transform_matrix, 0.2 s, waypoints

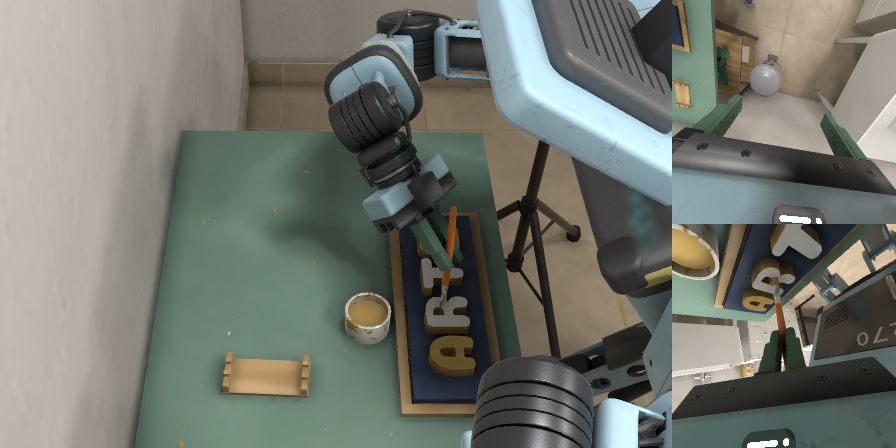R 348 -10 132, -52 51 -69, -71 -70 1, 9. L 395 478 330, 0 0 -100, 0 100 0, 110. Base. Camera 525 749 1016, -3 -68 -73, -100 2 2
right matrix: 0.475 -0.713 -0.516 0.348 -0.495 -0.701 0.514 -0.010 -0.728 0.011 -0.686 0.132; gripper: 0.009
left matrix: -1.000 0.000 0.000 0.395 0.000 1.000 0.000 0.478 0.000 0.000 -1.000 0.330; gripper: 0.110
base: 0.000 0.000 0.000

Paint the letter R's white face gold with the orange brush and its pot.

right matrix: 0.475 -0.716 -0.512 0.346 -0.501 -0.698 0.511 -0.018 -0.723 0.014 -0.690 0.130; gripper: 0.000
left matrix: -1.000 -0.001 0.000 0.395 -0.001 1.000 0.000 0.478 0.000 0.000 -1.000 0.329
